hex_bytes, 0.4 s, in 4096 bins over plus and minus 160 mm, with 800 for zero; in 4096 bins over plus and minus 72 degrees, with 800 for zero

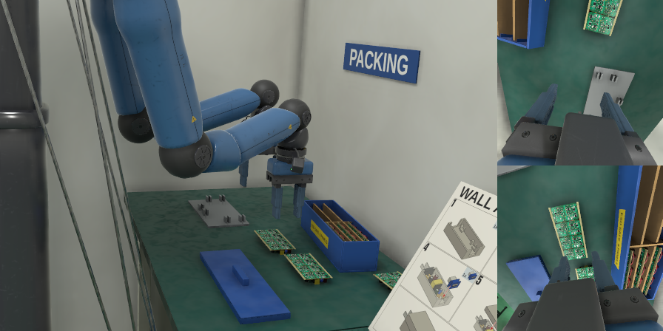R 110 420 1287, 0 100 0, 96 0 29, 41. L 50 399 1478, 0 100 0, -95 0 -31, 78. Base. Camera 511, 1 24 97, 100 -5 0

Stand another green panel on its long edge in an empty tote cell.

8B474985A8038068032998008008008008008002AC800800800
